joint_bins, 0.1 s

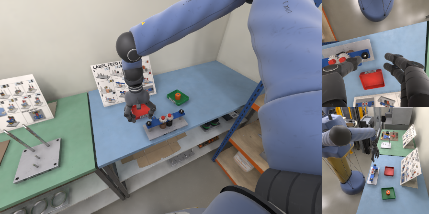R joints 118 27 -117 126 -65 13 105, 595 -69 167, -1 0 -100, 15 99 0, 61, tips 0 -49 177, 15 35 178, -15 35 178. Torso joints 704. Base. Camera 135 -30 674, 68 -23 -70, -32 -95 0

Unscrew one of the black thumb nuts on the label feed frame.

126 132 126 129 128 125 124 79 128 130 128 128 126 128 128 126 128 128 128 128 128
